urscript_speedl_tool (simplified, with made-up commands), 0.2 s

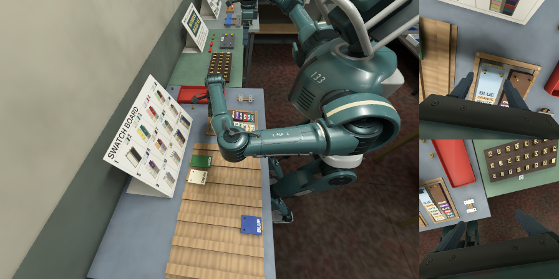R 149 427 951, 0 100 0, 13 0 99, 110. L -6 650 616, 0 100 -1, 13 1 99, 66. Base. Camera 1515, -4 79 61, 100 5 0

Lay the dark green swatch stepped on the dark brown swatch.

right: speedl(in_tool([0.000, 0.000, 0.000, 0.00, 0.00, 0.00]), a=5)
right: rq_move(0)
left: speedl(in_tool([0.047, -0.147, -0.045, 0.00, 0.00, 0.02]), a=5)
left: rq_move(102)
set_base([0.000, 0.000, 0.00])
